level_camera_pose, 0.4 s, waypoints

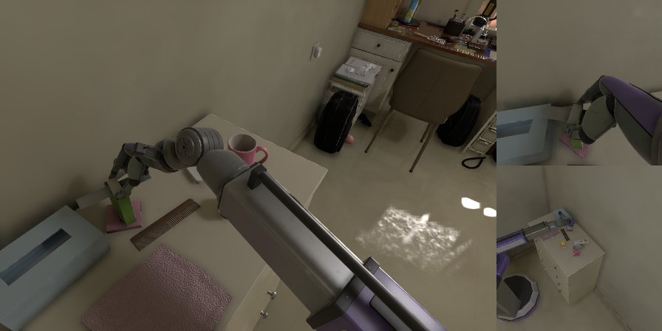R -237 481 408, -57 75 -33, -51 -1 86, 21, tips 15 15 122, 15 70 123, 7 33 75, -8 29 68, -17 31 61. Camera 602, 6 70 71, 100 -9 0
R441620352443575467449499586021t500500500i500500500m500500500r500500500l500500500

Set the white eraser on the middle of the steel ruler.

R441620352443575467449499586019i500499500m500500499r500500499l500500499
